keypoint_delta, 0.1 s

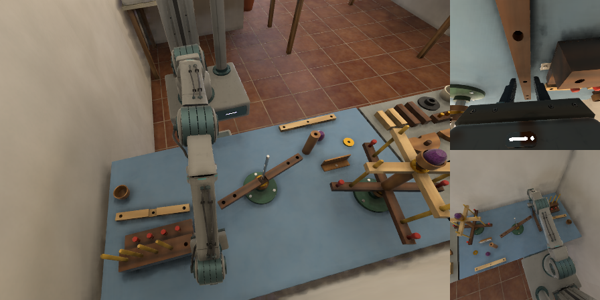R -94 757 144, -13 82 55, -97 0 -23, 37. Base. Camera 799, -4 84 54, 100 5 0

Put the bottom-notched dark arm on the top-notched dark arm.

R501518503499500499499500499 B500500500
